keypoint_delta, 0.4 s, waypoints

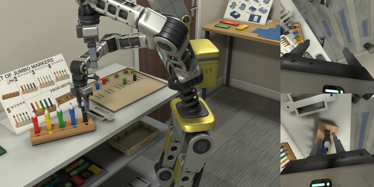R -306 810 1400, 0 100 0, 75 0 -66, 39. L -173 419 1051, 0 100 0, 14 0 -99, 110. Base. Camera 935, -2 47 88, 100 4 0

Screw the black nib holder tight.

R500500500514500485485500515 B500500500
